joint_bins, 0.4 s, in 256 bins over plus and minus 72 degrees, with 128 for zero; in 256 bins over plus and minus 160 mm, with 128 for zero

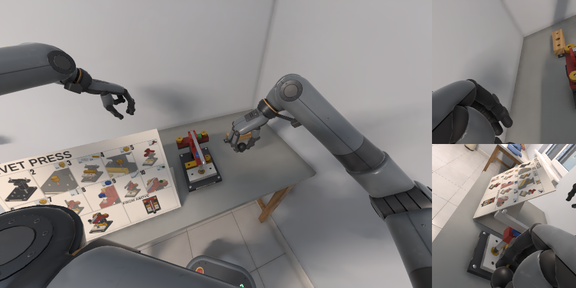R joints 57 38 -37 108 97 -89 -38, 483 11 965, 1 0 -100, -35 94 0, 22, tips 17 28 123, 25 67 125, 6 66 124, -14 42 56. L joints 71 124 -70 118 119 -49 -10, 483 451 1032, 0 0 -100, -94 33 0, 19, tips 17 -29 123, 25 -65 124, 6 -65 125, -13 -40 66. Torso joints 578. Base. Head 14 46. Camera 128 19 1334, 67 17 -72, 24 -97 0

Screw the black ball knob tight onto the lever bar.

137 119 124 120 139 118 111 19 128 127 129 128 128 128 128 128 128 128 128 128 128 128 128 128 128 128 128 51 128 128 128 128 128 128 128 128 128 128 128 128 129 128 128 128 128 128
